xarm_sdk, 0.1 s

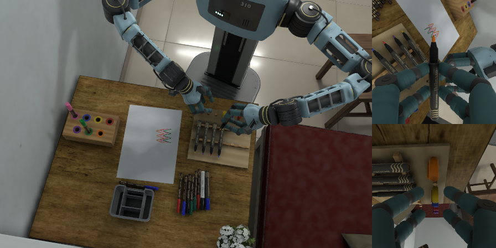R 413 45 85, -15 57 -81, -97 -26 0, 25, tips 18 -21 130, 19 21 131, -19 21 131, -19 -21 131. L 467 144 166, 17 -72 -67, -37 -68 64, 6, tips 19 11 130, 19 -12 130, -19 -11 130, -19 12 130. Base. Camera 957 171 1235, -36 -13 -93, -44 90 4
right.set_servo_cartesian([413.1, 44.7, 85.2, -180.0, 36.0, -75.2])
right.set_gripper_position(191)
right.move_thumb(18.1, -20.6, 130.5)
right.move_index(18.6, 20.7, 131.0)
right.move_middle(-18.6, 20.6, 131.3)
right.move_ring(-18.6, -20.7, 131.0)
left.set_servo_cartesian([467.2, 144.2, 165.6, 136.6, -22.3, -8.6])
left.set_gripper_position(49)
left.move_thumb(19.3, 11.0, 129.6)
left.move_index(18.6, -11.6, 129.9)
left.move_middle(-18.6, -10.8, 130.0)
left.move_ring(-18.6, 11.7, 129.9)
base.move(0.0, 0.0, 0.0)

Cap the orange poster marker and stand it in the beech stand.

right.set_servo_cartesian([413.3, 44.2, 80.6, -180.0, 36.0, -75.2])
right.set_gripper_position(190)
right.move_thumb(18.1, -21.2, 130.0)
right.move_index(18.6, 20.6, 131.0)
right.move_middle(-18.6, 20.5, 131.3)
right.move_ring(-18.6, -21.4, 131.8)
left.set_servo_cartesian([467.2, 144.2, 165.7, 136.5, -22.3, -8.6])
left.set_gripper_position(0)
left.move_thumb(19.3, -24.0, 105.5)
left.move_index(18.6, 36.6, 74.5)
left.move_middle(-18.6, 37.0, 72.1)
left.move_ring(-18.6, -36.4, 76.8)
